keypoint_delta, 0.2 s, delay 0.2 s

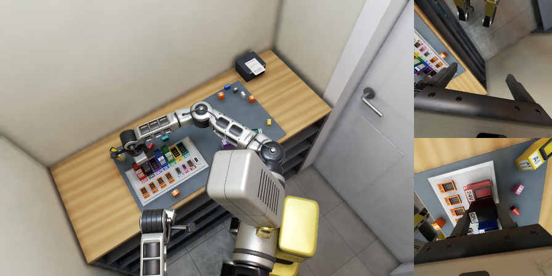R -355 1191 540, 0 100 0, -53 -1 85, 55. L -183 973 181, 0 100 0, -24 0 -97, 110. Base. Camera 1301, -6 88 48, 100 6 0

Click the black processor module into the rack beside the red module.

R501508500495500508504500493 L500500500 B500500500
